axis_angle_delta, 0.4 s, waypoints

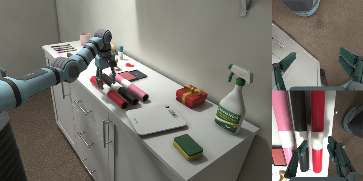R 537 -419 70, 5 -5 -100, -71 70 -7, 62. L 552 212 7, 0 0 -100, 0 100 0, 120. Camera -388 -675 570, 86 10 -49, 15 -99 5

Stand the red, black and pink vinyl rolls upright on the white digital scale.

right position: 0.1 -0.1 -2.9; rotation: 0.67 -0.72 0.15 0.1; gripper: 5.0
left position: 0.0 0.0 0.0
